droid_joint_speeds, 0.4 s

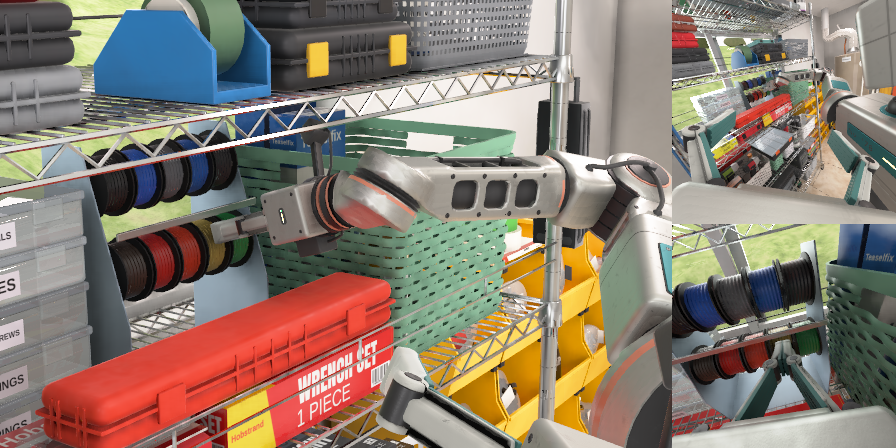R joints 38 118 -20 123 -155 88 53, 454 -713 178, 61 -73 -32, -77 -64 0, 0. L joints 64 25 -5 124 -93 91 -48, 351 87 260, -8 -99 -7, -92 10 -38, 144. Torso joints 326. Camera 548 604 495, -17 -96 -23, -98 17 0

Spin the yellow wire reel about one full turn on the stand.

[0.03, -0.02, 0.00, -0.04, 0.07, -0.03, -0.04, 1.00, 0.00, 0.00, 0.00, 0.00, 0.00, 0.00, 0.00, 0.00, 0.000]
